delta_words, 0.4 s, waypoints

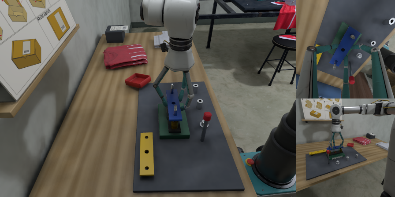R 78 440 498, 0 100 0, 100 0 0, 45, tips 0 -34 199, 22 14 198, -22 14 199. Camera 542, -2 64 77, 100 4 0

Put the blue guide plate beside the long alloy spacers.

R right 7 up 95 away 9 tipaway 0 close 15t500512498i499491499m501491499
